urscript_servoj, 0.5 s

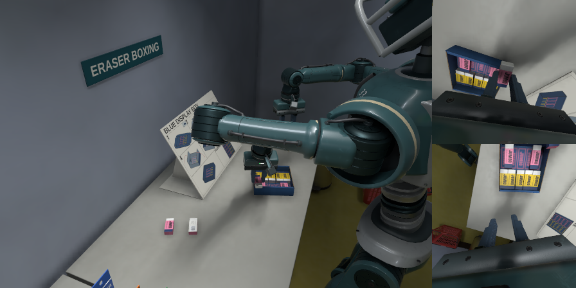R joints 79 40 -82 106 83 -93 100, 440 -148 182, 0 1 -100, 57 82 1, 32. L joints 94 29 -121 113 69 -52 48, 405 73 79, 18 -16 -97, 69 72 1, 25. Torso joints 485. Base. Camera -110 785 728, 62 -61 -50, -71 -70 -3
servoj([1.3811, 0.7003, -1.4309, 1.8465, 1.4438, -1.6162, 1.7435]) # right
rq_move(181) # right
servoj([1.6336, 0.5116, -2.1200, 1.9773, 1.1974, -0.9104, 0.8400]) # left
rq_move(198) # left
set_torso([0.485])
set_base([0.000, 0.000, 0.0000])

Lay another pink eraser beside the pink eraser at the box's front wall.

servoj([1.3947, 0.6996, -1.4223, 1.8492, 1.4577, -1.6305, 1.7492]) # right
servoj([1.5951, 0.2807, -2.0797, 1.9172, 1.1930, -0.9332, 0.9031]) # left
rq_move(206) # left
set_torso([0.478])
set_base([0.000, 0.000, 0.0001])
